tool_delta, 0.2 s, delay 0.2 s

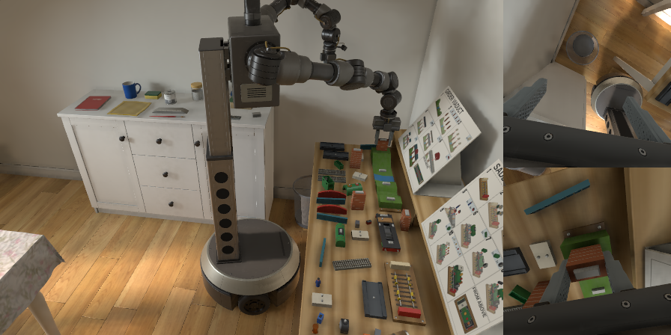R 577 825 1462, -1 100 0, 98 1 -19, 45. L 393 656 1932, 0 100 0, 7 0 -100, 110. Base. Camera 1716, -2 54 84, 100 3 0

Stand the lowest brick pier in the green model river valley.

R501500506500501500490 L500499501 B500500500
